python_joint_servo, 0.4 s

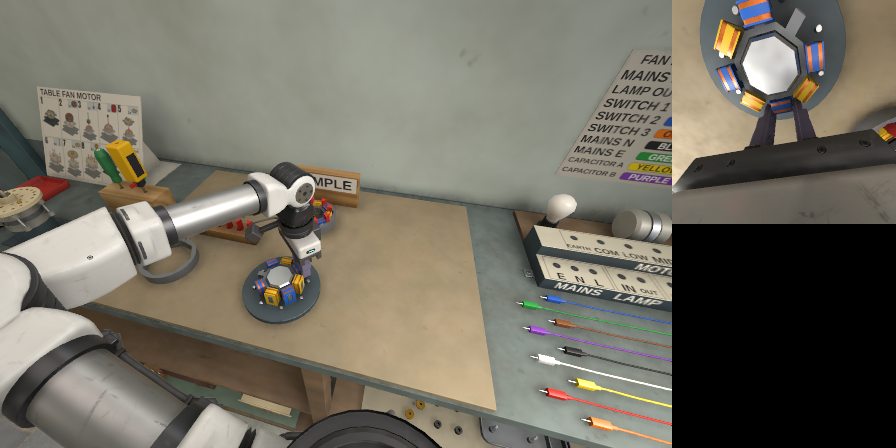R joints -87 106 92 119 77 80 -166, 616 191 57, 0 0 -100, 70 71 0, 24. Torso joints 605. Base. Head 14 43. Camera 251 20 552, 71 18 -68, 24 -97 0
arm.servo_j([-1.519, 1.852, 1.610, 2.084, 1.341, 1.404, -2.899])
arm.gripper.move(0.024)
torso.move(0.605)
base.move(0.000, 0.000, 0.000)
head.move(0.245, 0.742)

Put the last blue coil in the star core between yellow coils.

arm.servo_j([-1.522, 1.854, 1.609, 2.084, 1.340, 1.405, -2.896])
arm.gripper.move(0.039)
head.move(0.244, 0.742)
